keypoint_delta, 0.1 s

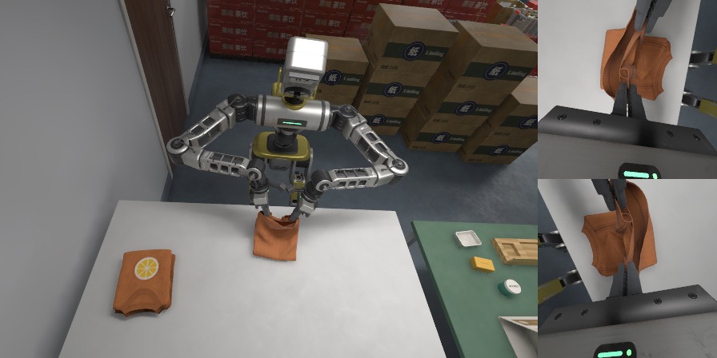R 83 929 566, 27 93 -25, -9 -24 -97, 3. L 187 929 550, -33 92 -19, 13 24 96, 4. Base. Camera 1892, 8 78 62, 100 -10 0

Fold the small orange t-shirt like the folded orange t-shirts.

R504527530497496482498496491 L504528531499497481500496490 B500500500
